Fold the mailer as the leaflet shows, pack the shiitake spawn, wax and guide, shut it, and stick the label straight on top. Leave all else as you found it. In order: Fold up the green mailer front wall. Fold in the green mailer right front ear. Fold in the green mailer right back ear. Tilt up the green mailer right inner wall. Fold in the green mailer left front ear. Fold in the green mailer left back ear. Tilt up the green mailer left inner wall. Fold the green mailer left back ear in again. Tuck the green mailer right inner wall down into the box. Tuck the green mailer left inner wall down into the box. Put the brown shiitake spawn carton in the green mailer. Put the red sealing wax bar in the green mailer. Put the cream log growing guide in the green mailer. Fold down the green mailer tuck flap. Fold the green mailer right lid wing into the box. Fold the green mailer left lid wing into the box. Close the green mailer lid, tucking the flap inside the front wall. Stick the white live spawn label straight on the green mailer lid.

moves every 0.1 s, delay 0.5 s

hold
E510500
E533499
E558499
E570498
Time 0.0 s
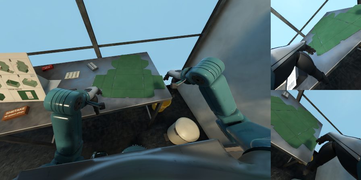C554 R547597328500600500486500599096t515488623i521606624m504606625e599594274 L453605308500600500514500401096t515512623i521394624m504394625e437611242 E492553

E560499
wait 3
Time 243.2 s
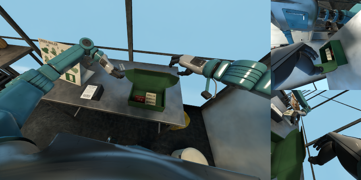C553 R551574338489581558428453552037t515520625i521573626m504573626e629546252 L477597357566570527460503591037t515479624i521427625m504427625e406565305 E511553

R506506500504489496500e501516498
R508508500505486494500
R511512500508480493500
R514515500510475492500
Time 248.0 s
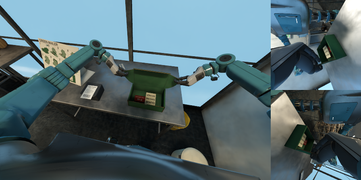C553 R565603345445565552434503425001t515533623i519546624m504552625e613558272 L485603362571566526469496595007t515472624i521449624m504450625e418566310 E511553

R485501484497525501500e527496466 L507499479497475500500
R483501485499526501500 L510499479499474500500t501483495i500507498m501509497
R481501488500526500500 L514500481499474499500i500508497
R479501490500526500500m500495497 L516500484500475499500i500509496
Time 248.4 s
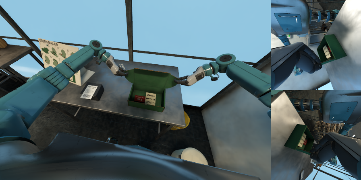C553 R565603345446566553431503427000t515532624i523544624m504550625e614558272 L485603362570566527467497594001t516468623i521455623m504450625e418566310 E511553

R481501494500520501500e506485495 L514500487500480499500
R485501497500513501500e501484504 L512500492500486498500
R488502499501510500500t501519494i496491496m501497499e499483508 L510501494500490499500
R488502498501509500500e498487508 L510501494501491500500t499481494m501504498
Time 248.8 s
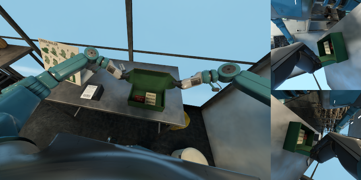C553 R560603340469567567410501457000t516532624i523544624m504548624e624557259 L487603355555568548435499576000t516468623i521455623m503452625e402569300 E511553

R488502498500509500500e498496506 L510501494501491500500
R486505495501509500500i498489495 L510504491502490499500
R484509491504509500500 L509509486504490499500
R487512488508509499500 L508512482506492498500e500517488
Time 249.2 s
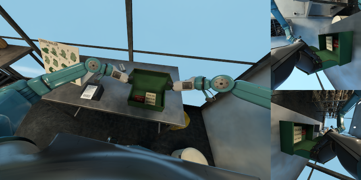C553 R554603338488567573401501483000t516533624i523545624m504547624e627551256 L492603351541567562417500556000t517469624i524457623m504455624e396569295 E511553

R492517484511506498500 L503518479509495497500t499482494i495510495m500502498e496520480
R495523480512503497500 L497524478511498497500e492522472
R497527480512501497500 L495528479512500498500e493524467
R498530482513500497500 L495530481513500498500
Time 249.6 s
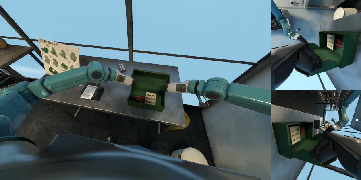C553 R548604335497565576400501496000t516534624i519546624m504546624e626550257 L496604347532565569410499543000t517468624i524456623m505456624e396570294 E511553

R499532484513500497500i502487494m500499499 L494532484512500498500
R501530487511501497500 L494530488510500499500
R501519493 L496519494506500500500t501484495i499513494m500502500
R501509498
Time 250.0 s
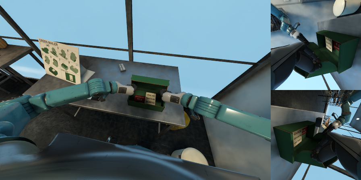C553 R545611328504553585400503504000t515534623i517547624m504546624e625568249 L496611339530552580407498537000t516467623i520454624m504455624e394578286 E511553

hold
hold
hold
Re498504497
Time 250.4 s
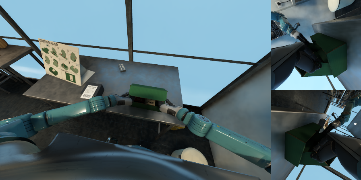C553 R544622322506538592400505504000t515534623i520547625m504547624e620583235 L494622333532538587407495537000t515467623i520454624m504455624e393588272 E511553

Re495509492
R501502501i499486493m500499500e492513488 Li496513493
Re490514487
Re489514486
